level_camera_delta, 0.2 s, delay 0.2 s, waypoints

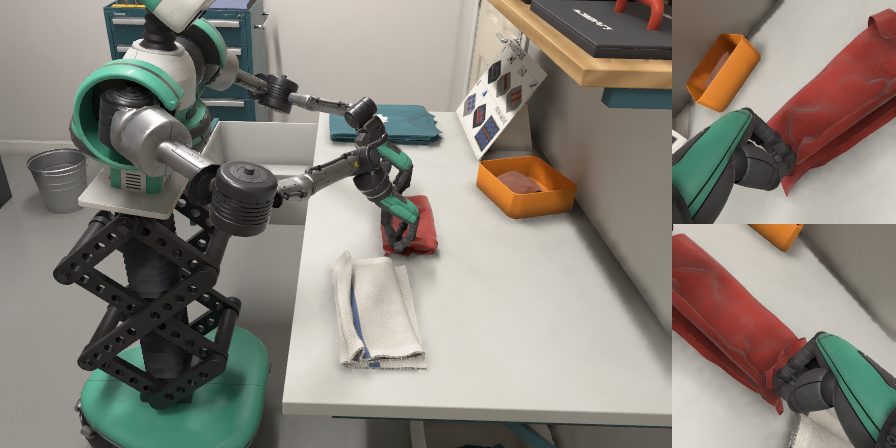R 145 693 1097, -8 100 0, 99 8 11, 0, tips 14 42 123, 21 49 125, 2 47 124, -13 46 122, -28 49 109. L 157 692 1319, -6 100 2, -99 -7 16, 0, tips 13 -41 123, 22 -49 125, 5 -50 126, -13 -47 121, -28 -49 109. Base. Camera 1520, 1 51 86, 100 -2 0

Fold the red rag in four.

R501501500500500498501t508538475i497476487m502492495l500500500 L502501500500500498500t508462476i495525486m500513493l500500500 B501500500
